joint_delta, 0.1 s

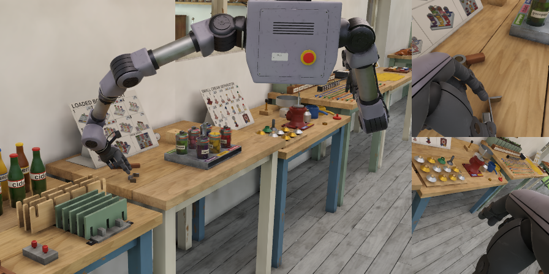R joints 14 19 127 17 -98 11, 496 -329 317, 6 0 -100, 100 0 6, 96, tips 15 -12 123, 26 105 124, 5 106 125, -16 106 122, -40 102 103. L joints -41 66 61 157 -46 -62, 173 591 41, 2 -57 -82, -97 -21 12, 18, tips 15 -24 124, 22 -69 126, 5 -44 74, -11 -41 66, -27 -38 59. Torso joints 732. Base. Camera -1636 159 709, 96 6 -28, 7 -100 2

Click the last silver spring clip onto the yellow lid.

R500502500502500501500t500500500 L535474477451486515499t500499500i500501500m500500500r500500500l500500500 B500500500
